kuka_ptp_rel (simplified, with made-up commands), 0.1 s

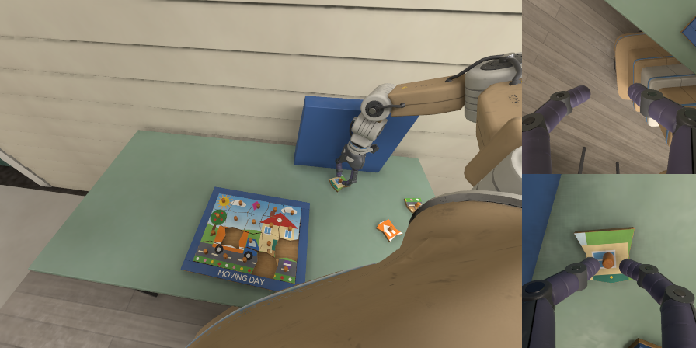R joints 85 70 -117 86 -57 0 -58, 316 -526 36, 0 0 -100, -97 26 0, 18, tips 0 -17 146, 0 18 147. L joints 143 41 -122 124 -73 34 -105, 320 287 327, 0 -1 -100, -4 -100 1, 35, tips 0 26 146, 0 -26 146. Torso joints 504. Base. Head -31 52. Camera 85 -41 627, 53 -32 -78, -52 -85 0

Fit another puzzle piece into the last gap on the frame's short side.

R: PTP_REL {A1 -0.32, A2 -0.24, A3 -0.07, A4 -0.38, A5 0.37, A6 0.09, A7 -0.07}
R: GRIP(7.6)
R: SET_thumb({thumb_x 0.0, thumb_y 1.9, thumb_z 0.0})
R: SET_index({index_x 0.0, index_y -1.7, index_z 0.0})
L: GRIP(35.6)
